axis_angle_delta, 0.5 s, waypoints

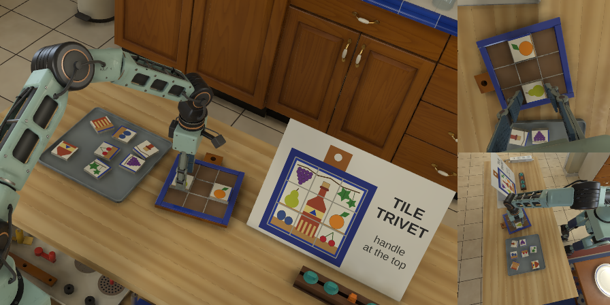R 636 -44 49, 0 -1 -100, -95 -32 1, 57. Base. Camera -316 -600 1223, 65 30 -70, 54 -83 14

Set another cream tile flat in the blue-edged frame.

position: 1.0 5.5 2.8; rotation: 0.03 -0.07 -1.00 2.4
base: 0.0 0.0 0.0
